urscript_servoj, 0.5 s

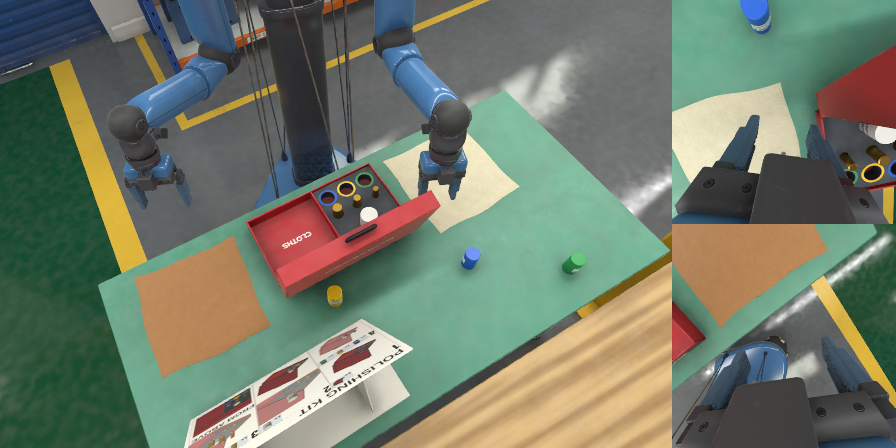R joints 36 -10 120 5 -101 -26, 354 -390 942, 19 -3 -98, -15 -99 0, 94. L joints 5 0 107 2 -98 -10, 468 243 922, 17 -2 -99, -10 -100 0, 62. Torso joints 783. Base. Camera 998 -77 1843, -48 7 -88, 20 98 -4
servoj([0.6286, -0.1675, 2.1024, 0.0943, -1.7611, -0.4526]) # right
rq_move(0) # right
servoj([0.0913, 0.0014, 1.8689, 0.0366, -1.7039, -0.1822]) # left
rq_move(87) # left
set_torso([0.783])
set_base([0.000, 0.000, 0.0000])

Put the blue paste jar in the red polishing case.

servoj([0.1406, 0.3189, 1.4510, 0.0194, -1.5982, -0.1252]) # left
